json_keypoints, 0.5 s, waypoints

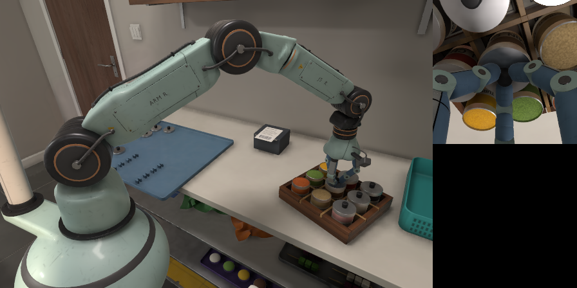R 414 -489 95, 1 -2 -100, -18 98 -2, 10, tips 0 -13 145, 11 6 145, -11 6 145. Base. Camera -316 -475 605, 77 41 -49, 44 -90 -6
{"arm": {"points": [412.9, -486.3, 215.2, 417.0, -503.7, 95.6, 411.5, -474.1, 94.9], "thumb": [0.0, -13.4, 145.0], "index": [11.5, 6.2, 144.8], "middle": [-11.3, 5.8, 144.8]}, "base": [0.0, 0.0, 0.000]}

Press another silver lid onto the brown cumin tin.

{"arm": {"points": [412.7, -486.4, 194.0, 415.9, -498.8, 74.3, 412.3, -479.2, 73.8], "thumb": [0.0, -5.0, 140.8], "index": [-2.6, -1.2, 137.0], "middle": [2.8, -1.0, 137.1]}}
